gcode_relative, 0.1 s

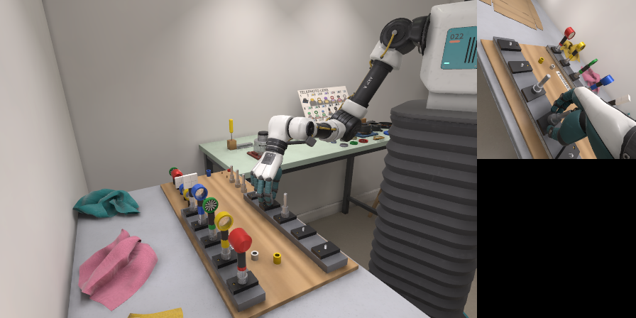R 502 -343 64, 0 -1 -100, 99 17 -1, 26, tips 15 26 125, 24 67 125, 6 67 125, -10 40 65, -21 39 59. Base. Camera 1096 114 459, -67 -66 -34, -69 72 -4

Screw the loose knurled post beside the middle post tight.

G91 G1 X0.0 Y0.2 Z0.3 A-0.1 B0.1 C10.8 S26.3
